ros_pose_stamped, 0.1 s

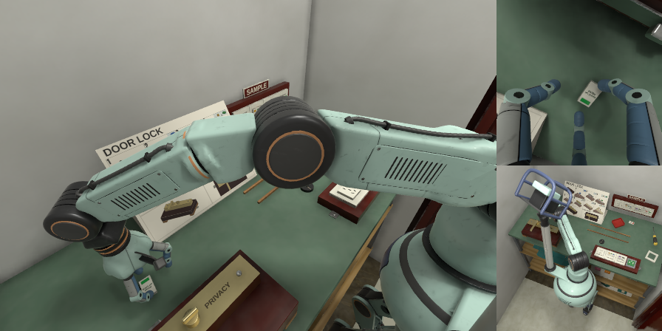R 400 519 39, 0 -13 -99, 0 99 -13, 65, tips 0 -41 147, 35 20 147, -35 20 147. Base. Camera 27 482 547, 65 -47 -60, -63 -78 -6
pose: {position: {x: 0.3997, y: 0.5190, z: 0.0388}, orientation: {x: -0.001, y: 0.998, z: -0.067, w: 0.002}}
gripper: {position: 0.0652}
thumb: {thumb_x: 0.0000, thumb_y: -0.0409, thumb_z: 0.1470}
index: {index_x: 0.0352, index_y: 0.0201, index_z: 0.1469}
middle: {middle_x: -0.0350, middle_y: 0.0200, middle_z: 0.1468}
base: {forward: 0.0000, left: 0.0000, turn_left: 0.000}

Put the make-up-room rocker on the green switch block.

pose: {position: {x: 0.3997, y: 0.5190, z: 0.0328}, orientation: {x: -0.001, y: 0.998, z: -0.067, w: 0.002}}
gripper: {position: 0.0658}
thumb: {thumb_x: 0.0000, thumb_y: -0.0411, thumb_z: 0.1470}
index: {index_x: 0.0356, index_y: 0.0202, index_z: 0.1470}
middle: {middle_x: -0.0353, middle_y: 0.0201, middle_z: 0.1468}
base: {forward: 0.0000, left: 0.0001, turn_left: 0.000}
